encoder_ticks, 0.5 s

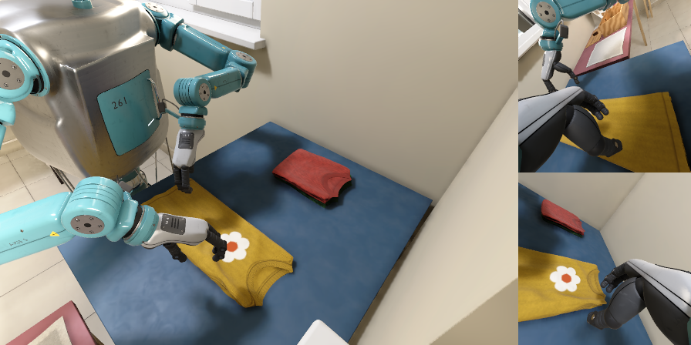R joints 26 54 -14 115 59 -64 4, 508 -290 117, 10 9 -99, 89 45 12, 51, tips 15 14 124, 21 80 125, 4 80 125. L joints 78 10 -83 109 59 -71 26, 368 -100 117, -6 9 -99, -31 95 10, 52, tips 15 -14 125, 21 -80 125, 4 -80 125. Torso joints 255. Base. Camera 711 -536 598, -24 72 -65, 94 34 3
2340,2662,1889,3361,2719,1321,2091,51,15,14,124,21,80,125,4,80,125,2938,2158,1104,3283,2721,1245,2340,52,15,-14,125,21,-80,125,4,-80,125,255,0,0,2048

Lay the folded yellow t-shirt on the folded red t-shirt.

2274,2622,1879,3478,2523,1236,2343,52,15,13,124,21,80,125,4,80,125,2895,2180,1117,3241,2609,1261,2464,52,15,-13,125,21,-80,125,4,-80,125,255,0,0,2048
